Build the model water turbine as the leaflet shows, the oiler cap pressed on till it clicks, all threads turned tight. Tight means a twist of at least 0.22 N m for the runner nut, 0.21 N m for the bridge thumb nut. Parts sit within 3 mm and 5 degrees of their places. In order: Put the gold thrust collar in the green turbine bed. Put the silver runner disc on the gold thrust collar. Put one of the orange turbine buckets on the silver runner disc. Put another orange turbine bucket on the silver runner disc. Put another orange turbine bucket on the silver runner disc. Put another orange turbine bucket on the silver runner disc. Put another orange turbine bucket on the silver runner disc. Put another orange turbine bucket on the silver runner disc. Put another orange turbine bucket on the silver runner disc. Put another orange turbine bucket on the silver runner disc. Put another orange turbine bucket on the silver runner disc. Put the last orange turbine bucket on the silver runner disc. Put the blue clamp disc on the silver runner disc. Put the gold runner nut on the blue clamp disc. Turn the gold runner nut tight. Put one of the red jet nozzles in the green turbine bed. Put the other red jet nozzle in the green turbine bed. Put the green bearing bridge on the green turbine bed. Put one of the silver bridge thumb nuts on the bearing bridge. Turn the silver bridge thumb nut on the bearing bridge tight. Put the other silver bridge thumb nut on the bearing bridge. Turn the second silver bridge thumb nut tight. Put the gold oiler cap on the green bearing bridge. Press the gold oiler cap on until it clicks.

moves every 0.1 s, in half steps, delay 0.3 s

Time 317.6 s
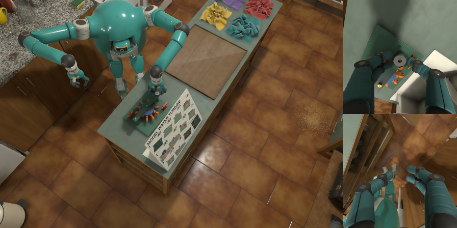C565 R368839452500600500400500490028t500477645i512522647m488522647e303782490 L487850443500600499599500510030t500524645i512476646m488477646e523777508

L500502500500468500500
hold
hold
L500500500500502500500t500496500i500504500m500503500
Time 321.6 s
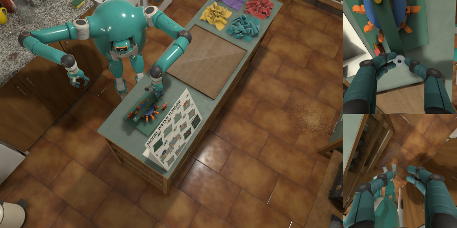C565 R368839452500600500400500490028t500477645i512522647m488522647e303782490 L487850444500600500462500592016t500518645i512486646m488485646e528791506

L500498498500558500500
L500500498500532500500
hold
hold
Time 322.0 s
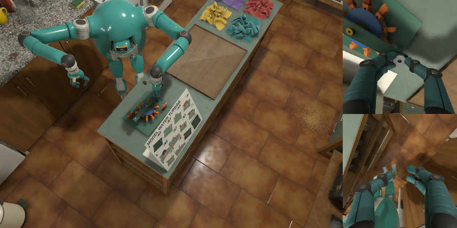C565 R368839452500600500400500490028t500477645i512522647m488522647e303781490 L487851444500600500524500597016t500518645i512486646m488485646e528793506

L500498498500496500500t500479490i500516493m500516493
L500498498500492500500t500493497i500506498m500506498
L500500498500488500500t500501500i500499500m500499500
L500500500500484500500t500502500i500498500m500498500
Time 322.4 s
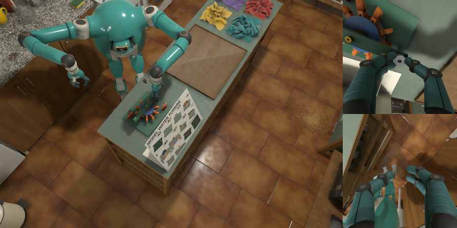C565 R368839452500600500400500490028t500477645i512522647m488522647e303781490 L487851444500600500525500597016t500518645i512486646m488485646e528793506

L500500500500470500500t500502500i500496500m500497500
L500500500500452500500t500503500i500496500m500496500
L500500500500428500500t500504500i500493500m500495500e500490502
L500500500500408500500
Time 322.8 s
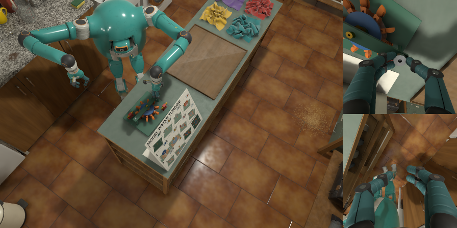C565 R368839452500600500400500490028t500477645i512522647m488522647e303781490 L487850443500600500511500599022t500522645i512483646m488482646e528793506

L500500500500400500500t500501500
L500498500500398502500
L500500500500398500500m500499500
L500500500500396500500e498488502
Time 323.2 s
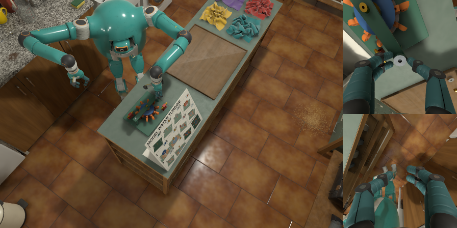C565 R368839452500600500400500490028t500477645i512522647m488522647e303782490 L487850443500600500450500586031t500525645i512477646m488478646e527791506

L498500500500396500500
L500500500500398500500
L500500500500398500500
L500500500500398500500e498484504
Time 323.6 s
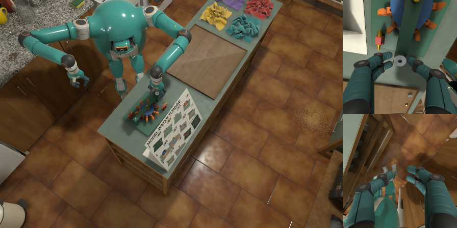C565 R368839452500600500400500490028t500477645i512522647m488522647e303782490 L487850443500600500403500526031t500525645i512476646m488477646e527789507

L500500502500398500500
L500500500500398500500
L500500500500396500500
L500500500500396500500
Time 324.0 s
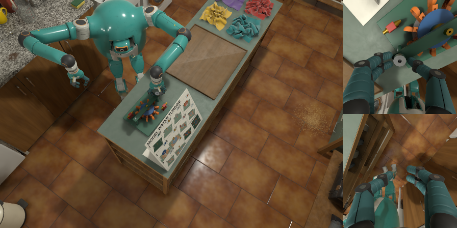C565 R368839452500600500400500490028t500477645i512522647m488522647e303782490 L487850444500600500413499451031t500525645i512476646m488477646e526787507

L500500500500398500500
L500500500500398500500e494484501
L500498500500396500500
L500498500500396500500
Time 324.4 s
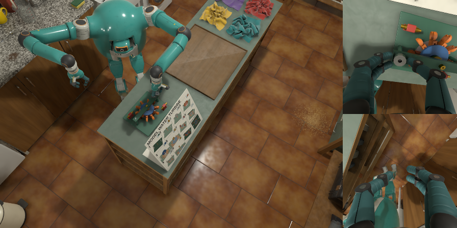C565 R368839452500600500400500490028t500477645i512522647m488522647e303782490 L487851443500600499473499404031t500525645i512476646m488477646e526785507

L500502500500398500500
L500500500500398500500
L500500500500398500500
L500500500500398500500e492482501
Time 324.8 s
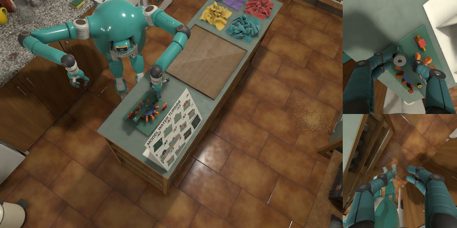C565 R368839452500600500400500490028t500477645i512522647m488522647e303781490 L487850443500600499548499413031t500525645i512476646m488477646e525782508

L500500500500396500500
L500500500500398500500
L500498500500398502500
L500500500500400502500
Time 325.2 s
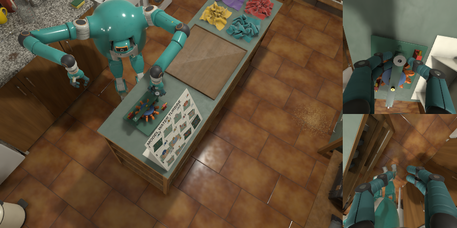C565 R368839452500600500400500490028t500477645i512522647m488522647e303782490 L487851443500600499596499472031t500525645i512476646m488477646e523779508

L500500500500418500500
L500500500500442500500
L500500500500470500500
hold
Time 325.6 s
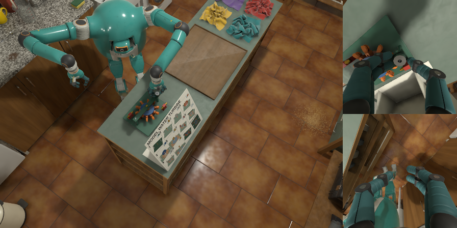C565 R368839452500600500400500490028t500477645i512522647m488522647e303782490 L487850443500600499591500542031t500525645i512476646m488477646e522776508

hold
Lt500496500i500503500m500503500
L500500500500502500500t500495500i500504500m500504500
L500500500500504500500i500504500
L500500500500504500500t500495500i500504500m500504500
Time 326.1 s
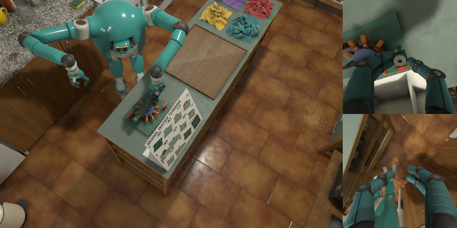C565 R368839452500600500400500490028t500477645i512522647m488522647e303782490 L487850443500600499585500553031t500525645i512476646m488477646e522776508

L500500500500506500500t500501500i500504500m500504500
L500500500500508500500t500501500i500504500m500504500e496494500
L500500500500508500500i500504500m500499500
L500500500500514500500i500504500
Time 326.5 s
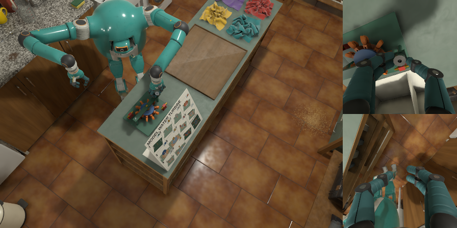C565 R368839452500600500400500490028t500477645i512522647m488522647e303782490 L487850444500600499586500551022t500520646i512481646m488481646e522776508

L500500500500528500500i500504500
L500500500500546500500t500494498i500503499m500504499
L502500500500572500500t500486495i500508497m500510497
L502500500500594500500t500485495i500509496m500511497
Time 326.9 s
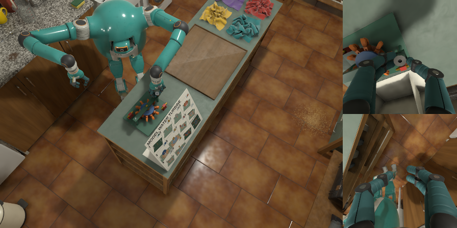C565 R368839452500600500400500490028t500477645i512522647m488522647e303782490 L487850443500600499591500542022t500522646i512484647m488481646e522776508

L500500498500604500500t500485495i500511496m500510497
L500500498500604500500t500483493i500513494m500513495
L498500500500604500500t500481491i500515493m500515494
L498500500500604500500t500478490i500517492m500517493e502508498
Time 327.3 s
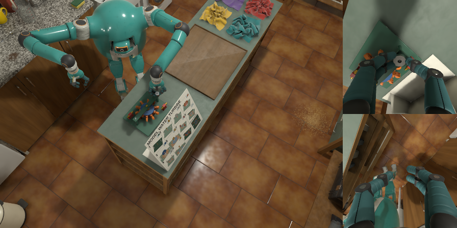C565 R368839452500600500400500490028t500477645i512522647m488522647e303782490 L487850444500600499599500484018t500520645i512485646m488483646e524779508

L498500500500604500500t500481492i500514494m500515495
L498500500500606500500
L498500500500606500500t500480491i500515494m500516494
L498500500498604500500t500477489i500517492m500518492
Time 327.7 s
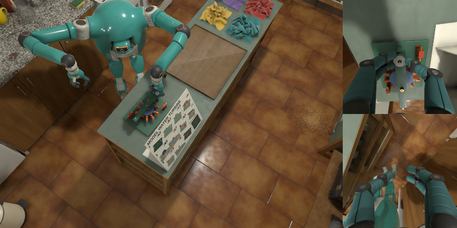C565 R368839452500600500400500490028t500477645i512522647m488522647e303782490 L487851444500600500559500419017t500519645i512486646m488484646e525782507

L498500500498604500500t500474487i500519491m500520491e502504500
L498500502500604500500t500473487i500520491m500521491
L498500502500606498500t500476488i500518492m500519492
L498500502500606500500t500475488i500519492m500520492
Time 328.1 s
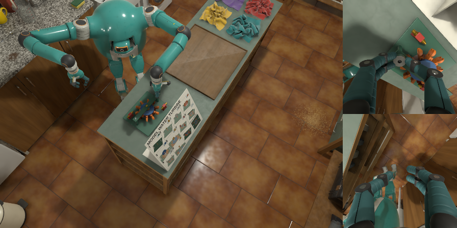C565 R368839452500600500400500490028t500477645i512522647m488522647e303782490 L487851443499600499483499401017t500519645i512486646m488484646e526785507

L498500502500604500500t500473487i500520491m500521491
L500498502500604500500
L500498502500604500500
L500500502500600500500e502504500
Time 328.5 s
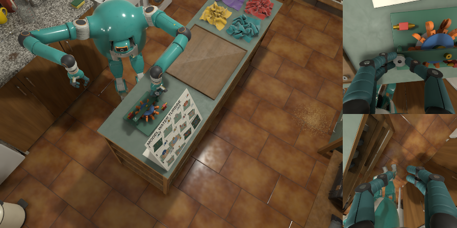C565 R368839452500600500400500490028t500477645i512522647m488522647e303782490 L487851443500600499418499443017t500519645i512486646m488484646e527787507

L500500502500582500500t500476488i500518492m500519492
L502498502500560500500t500480491i500515494m500516494
L502498502500532500500t500478490i500517493m500518493
Lt500475487i500519491m500520491
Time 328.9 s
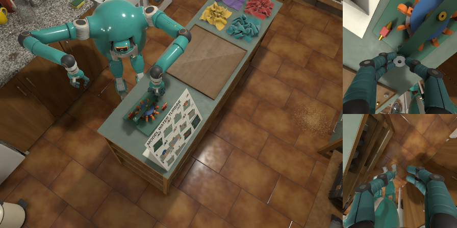C565 R368839452500600500400500490028t500477645i512522647m488522647e303782490 L487851443500600499401500515017t500519645i512486646m488484646e527789506

Lt500473487i500520491m500521491
L502500502500500500500
Lt500474487
L502498502500504500500
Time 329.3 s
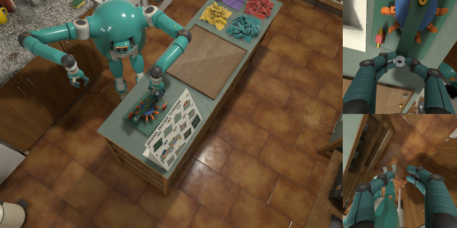C565 R368839452500600500400500490028t500477645i512522647m488522647e303782490 L486851443500600499406500535017t500519645i512486646m488484646e527789506

L502500502500530500500
L502500502500558500500
L502500502500570500500
L502500502500568500500
L502500500500542500500
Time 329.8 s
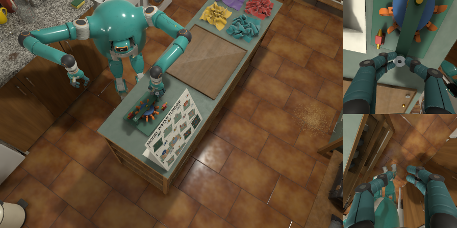C565 R368839452500600500400500490028t500477645i512522647m488522647e303782490 L486851443500600499413500550017t500519645i512486646m488484646e527790506

L502500500500516500500
hold
hold
L502500500500526500500
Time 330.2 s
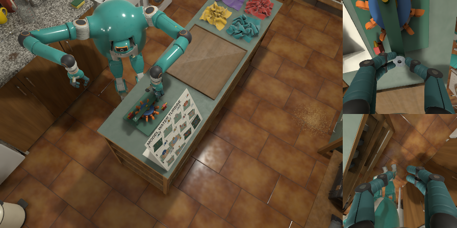C565 R368839452500600500400500490028t500477645i512522647m488522647e303782490 L486851443500600499438500579017t500519645i512485646m488484646e528791506

L502500500500550500500
L502500500500538500500i500522490
hold
Li500523489m500517492
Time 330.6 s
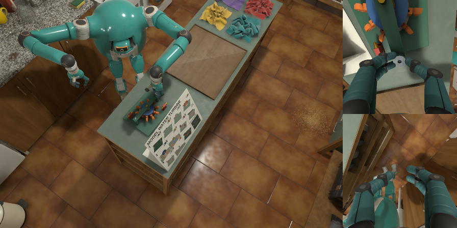C565 R368839452500600500400500490028t500477645i512522647m488522647e303782490 L486851444500600499449501586017t500519645i512485646m488485646e528792506

hold
Lt500480491i500518492m500513494
L498498500500498500500t500493498i500506498m500504499
L498498500500494500500t500501500i500499500m500499500
L498500500500492500500t500502500i500498500m500498500e496490500
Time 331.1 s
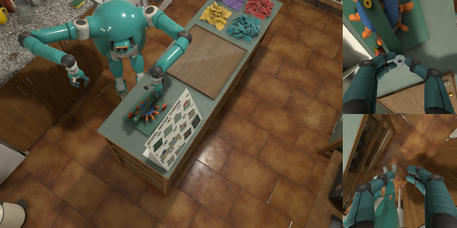C565 R368839452500600500400500490028t500477645i512522647m488522647e303782490 L487851444500600499459501591016t500519645i512484646m488487645e528792507

L498500500500486500500t500503500i500498500m500497500e496490500
L500500500500470500500t500503500i500497500m500497500
L500500500502458500500
L500500500500470500500t500501500
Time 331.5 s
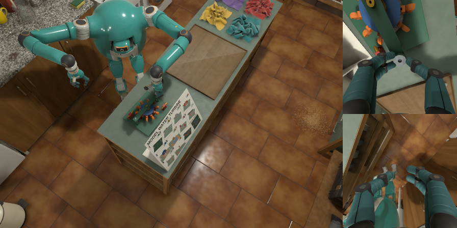C565 R368839452500600500400500490028t500477645i512522647m488522647e303781490 L487851444500600499453501588022t500522645i512482647m488484646e528791507

L500500500i500497500m500497500
hold
Lm500497500
Lt500497500i500505500m500503501
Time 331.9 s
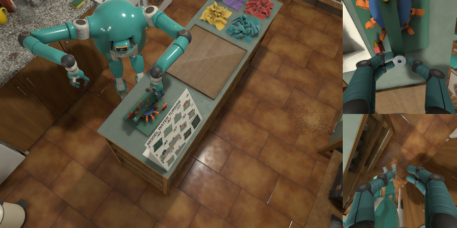C565 R368839452500600500400500490028t500477645i512522647m488522647e303782490 L487851443500600499436501576026t500524645i512479647m488481646e528791507

L500500500502502500500t500496500i500505500m500503501
Lt500496500i500505500m500504500
L502500498500504500500t500501500i500505500m500505500
L502500498500506498500i500505500m500505500
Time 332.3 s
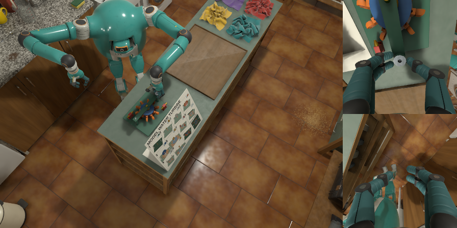C565 R368839452500600500400500490028t500477645i512522647m488522647e303782490 L487851444500600500436500577024t500522645i512481647m488481647e527791507

L502500500500506498500i500505500m500505500
L500500500500506500500t500498500i500501500m500501500
L500500500500508500500t500487496i500508497m500508497
L500500502500514500500t500476491i500516493m500516493
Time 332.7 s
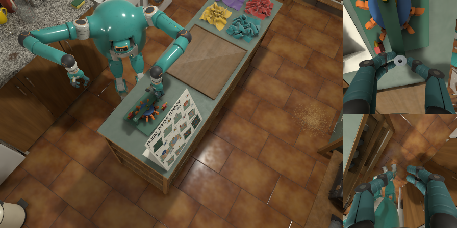C565 R368839452500600500400500490028t500477645i512522647m488522647e303782490 L487851443501600500439500579022t500523646i512484647m488485647e527791506

L500500502500530500500t500470485i500522489m500521489
L500498500500542500500t500472486i500523489m500521490
L500498500500530500500t500475488i500523490m500519492
Lt500473486i500526488m500520491
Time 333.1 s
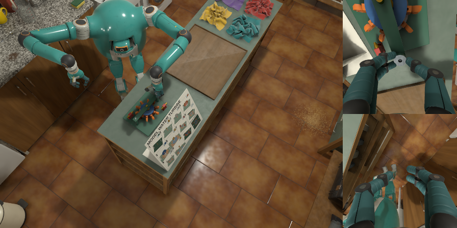C565 R368839452500600500400500490028t500477645i512522647m488522647e303782490 L487851444500600500450500586017t500520645i512484647m488487646e527791506

hold
Lm500519491
hold
L498498500500502500500
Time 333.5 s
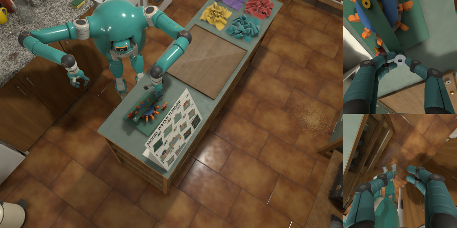C565 R368839452500600500400500490028t500477645i512522647m488522647e303782490 L487851444500600500461501592016t500519645i512484647m488488646e528792506

L498498500500524500500
L498498500500566500500
L498498500502570500500
L498498500502538500500
hold
L496498500500504500500
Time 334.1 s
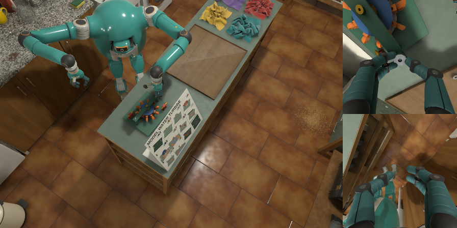C565 R368839452500600500400500490028t500477645i512522647m488522647e303782490 L487851444500600499490501599015t500519644i512484647m488489646e528793506

hold
Lt500486495i500514495m500509497
L496496500t500499500i500501500m500501500
Lt500501500i500499500m500499500
L496496500t500502500i500498500m500497500
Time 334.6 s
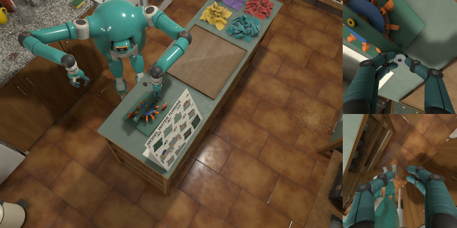C565 R368839452500600500400500490028t500477645i512522647m488522647e303782490 L487851443501600500499500600015t500519644i512484647m488489646e528793506

L496488500t500503499i500497499m500496499
L498476500t500504499i500494499m500491499
L498478502t500505500m500490500
L500490502t500502501m500492501
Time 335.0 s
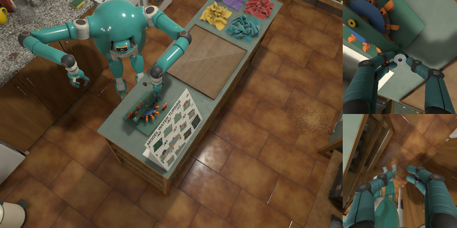C565 R368839452500600500400500490028t500477645i512522647m488522647e303782490 L487850443500600500500500600022t500523645i512481647m488485646e527792506

Lt500499501i500499500m500496501
hold
hold
L507484507500498500500
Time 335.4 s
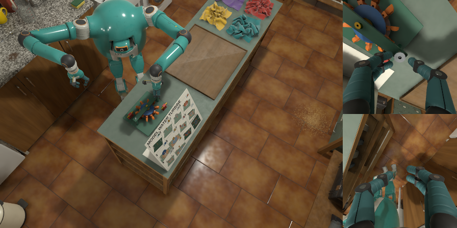C565 R368839452500600500400500490028t500477645i512522647m488522647e303782490 L487847443500600500500500600032t500525645i512476646m488476646e527791506

L516470520500496500500
L534474544500492500500e538478542
L552490567500486500500e558482564
L563498579500484500500
L564502583502484500500
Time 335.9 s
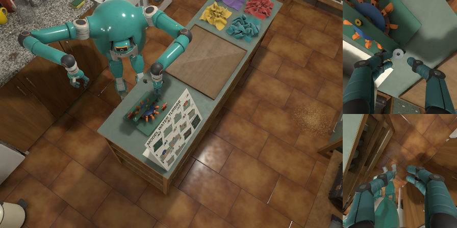C565 R368839452500600500400500490028t500477645i512522647m488522647e303781490 L489843447500600500498500600031t500524645i512476646m488476646e531788511

L562502583502484500500
L562504583502484500500
L564504583500484500500
L564504583500484500500
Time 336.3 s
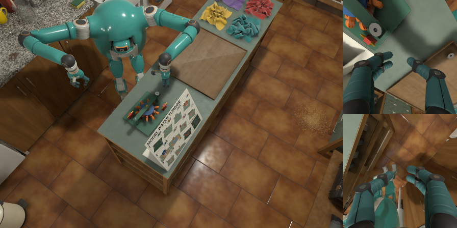C565 R368839452500600500400500490028t500477645i512522647m488522647e303781490 L503842464501600500486501599031t500524645i512476646m488476646e545787529

L562502581502484500500
L562502581502484500500
L562502581502484500500
L564504583502484500500
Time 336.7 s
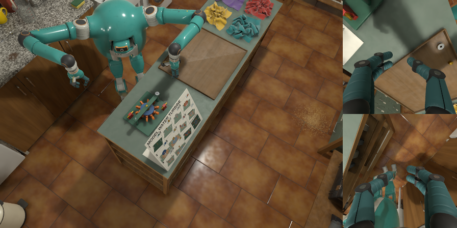C565 R368839452500600500400500490028t500477645i512522647m488522647e303781490 L517843482501600499474501596031t500524645i512476646m488476646e553786551

L562504581502486500500
L562504581500486500500
L561502578500484500500
L557502576502484500500e479500588
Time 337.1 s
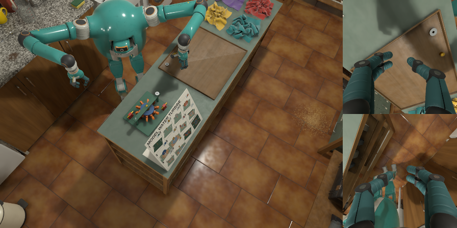C565 R368839452500600500400500490028t500477645i512522647m488522647e303781490 L531843501500600500462500593031t500524645i512476646m488476646e554785574

L548502561502488500500
L534502542500492500500
L518502522
L505500507
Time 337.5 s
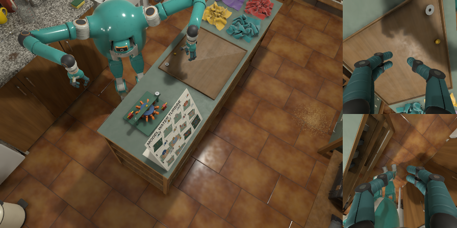C565 R368839452500600500400500490028t500477645i512522647m488522647e303782490 L543844518500600500452500588031t500524645i512476646m488476646e550784593

hold
hold
hold
B501498502
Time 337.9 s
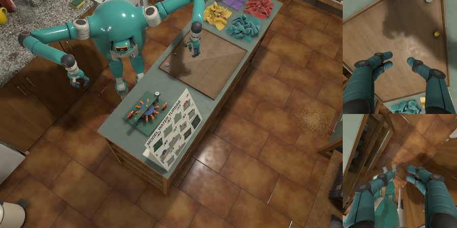C565 R368839452500600500400500490028t500477645i512522647m488522647e303782490 L547844522500600500450500586031t500524645i512476646m488476646e549784597

B502494505
B503489508
B505485510
B506481513
B507477517
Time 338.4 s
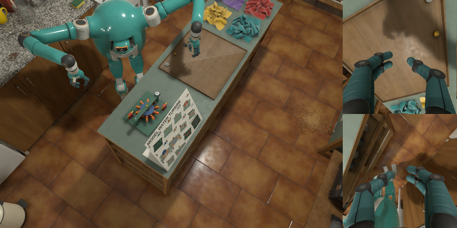C565 R368839451500600500401500489028t500477645i512522647m488522647e302782487 L546844522500600500449500586031t500524645i512476646m488476646e546784597

B508474519
B510471521
B511469523
B511467525
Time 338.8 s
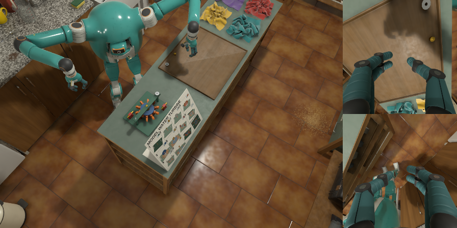C565 R365839444500600500401500485028t500477645i512522647m488522647e297782476 L540844523500600500445500584031t500524645i512476646m488476646e536784597

B511465526
B512464526
B512463527
B512463527
